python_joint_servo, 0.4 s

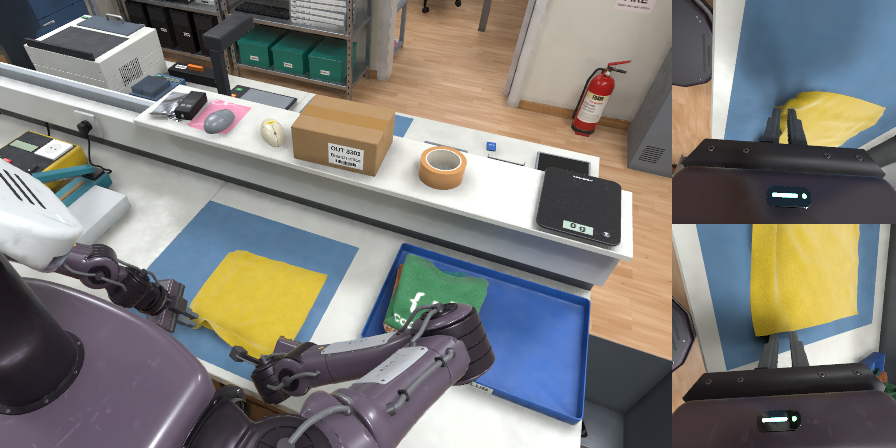R joints 73 24 -131 108 -8 -56 47, 406 -7 22, 57 25 -78, 81 0 59, 16. L joints 77 70 -125 113 -20 -19 -136, 403 248 24, 33 -24 -91, 91 33 24, 10. Torso joints 869. Base. Camera -15 -320 975, 64 28 -72, 40 -92 -1
right.servo_j([1.278, 0.417, -2.287, 1.892, -0.133, -0.971, 0.812])
right.gripper.move(0.016)
left.servo_j([1.337, 1.214, -2.187, 1.969, -0.345, -0.337, -2.367])
left.gripper.move(0.010)
torso.move(0.869)
base.move(0.000, 0.000, 0.000)

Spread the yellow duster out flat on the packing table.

right.servo_j([1.278, 0.420, -2.282, 1.896, -0.143, -0.968, 0.813])
right.gripper.move(0.009)
left.servo_j([1.338, 1.215, -2.186, 1.970, -0.347, -0.335, -2.366])
left.gripper.move(0.007)
